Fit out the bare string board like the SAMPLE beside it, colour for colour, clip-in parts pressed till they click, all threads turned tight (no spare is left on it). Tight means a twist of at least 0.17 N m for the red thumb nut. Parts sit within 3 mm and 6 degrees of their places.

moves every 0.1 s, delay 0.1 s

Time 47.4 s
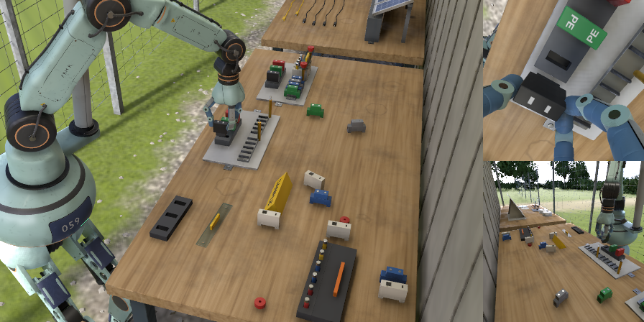C538 R493719579498600499596502472026t500450646i505504646m495504645e425614545

R502505506
hold
hold
hold
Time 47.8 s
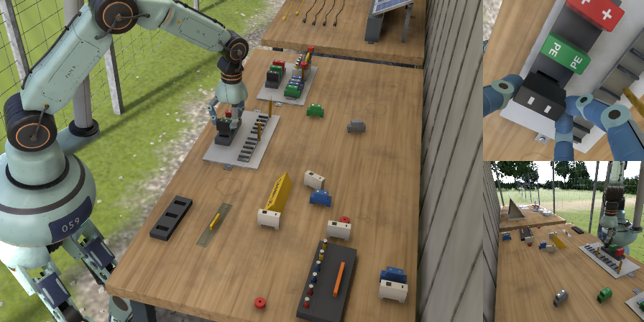C538 R493720580498600500596502472026t500450646i505504646m495504645e426615546

hold
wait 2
R500501500500499500500t500534491i468480468m532481469
R500502500t500537490i466479465m534480466
R500504500t500538489i465479464m535479465
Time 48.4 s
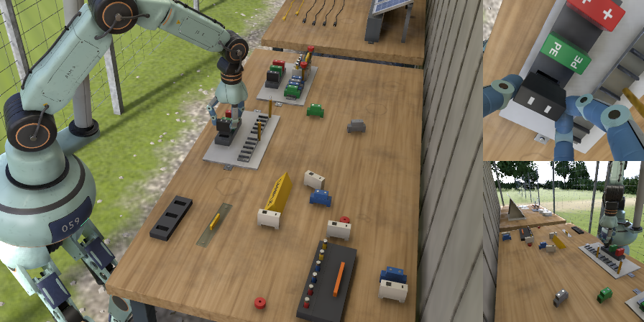C538 R493720580498600500596502473026t500450646i505504645m495504645e426615546

R500505500
R500505500
R500506500m534479464
R500506500
